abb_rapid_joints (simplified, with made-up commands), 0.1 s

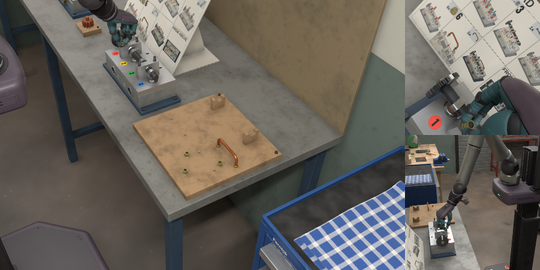R joints -25 42 -6 117 -16 -16 17, 502 179 120, -1 1 -100, 93 36 0, 4, tips 13 37 124, 23 54 125, 6 58 125, -10 43 56, -22 42 51. Torso joints 853. Base. Camera -13 -1066 971, 41 60 -69, 84 -53 3
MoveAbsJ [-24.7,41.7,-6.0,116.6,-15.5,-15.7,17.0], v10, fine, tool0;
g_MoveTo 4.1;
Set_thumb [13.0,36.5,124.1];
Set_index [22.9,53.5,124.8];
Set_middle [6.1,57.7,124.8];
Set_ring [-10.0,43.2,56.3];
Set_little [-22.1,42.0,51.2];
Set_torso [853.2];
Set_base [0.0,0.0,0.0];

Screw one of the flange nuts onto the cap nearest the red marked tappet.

MoveAbsJ [-51.8,46.5,-29.0,115.5,16.0,-8.2,24.0], v1500, fine, tool0;
g_MoveTo 0.0;
Set_thumb [16.8,53.4,118.0];
Set_index [21.3,46.6,122.1];
Set_middle [5.8,48.9,121.0];
Set_ring [-10.1,43.4,56.1];
Set_little [-21.4,41.2,50.7];
Set_base [0.1,-0.1,0.0];
